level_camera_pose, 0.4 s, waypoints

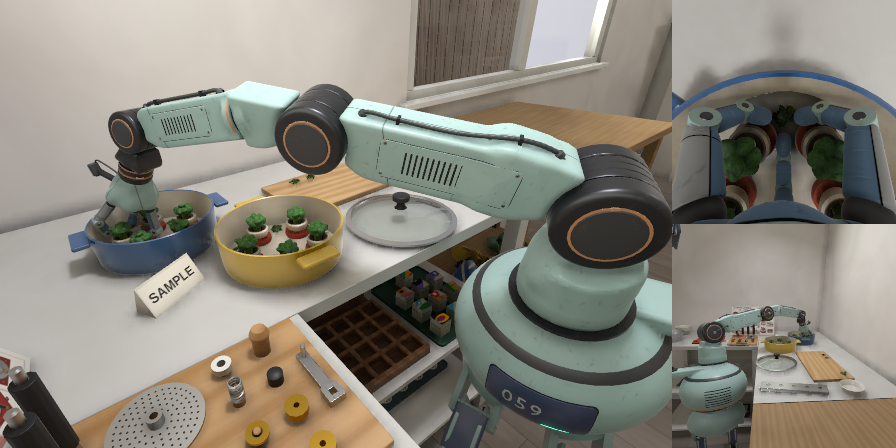R -461 375 678, -43 89 13, 67 22 71, 28, tips 0 -23 133, 19 10 133, -19 10 132. Base. Camera 395, -2 48 88, 100 4 0
R385594420457589513567522571028t500500500i500500500m500500500 B500500500

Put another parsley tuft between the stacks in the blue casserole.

R385588420456589513565521573031i501501500m498501501
